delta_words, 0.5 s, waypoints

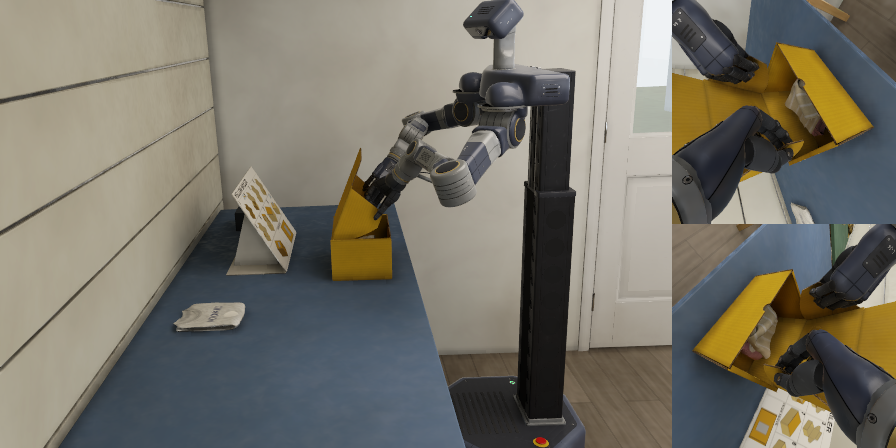R 100 535 2063, -56 78 30, -23 20 -95, 0, tips 15 39 124, 21 54 126, 4 53 125, -13 50 121, -28 50 109. L 96 535 1859, -56 78 -28, 21 -19 -96, 0, tips 15 -41 123, 21 -56 125, 4 -55 124, -13 -53 121, -27 -54 109. Base. Camera 728, -1 29 96, 100 4 0

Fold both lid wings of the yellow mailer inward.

R right 2 down 5 away 1 tipleft 2t499512495i499494498m500499499r500499499l500500500 L right 3 down 5 near 1 tipleft 2t500491497i500505498m500501500r500501500l500500500
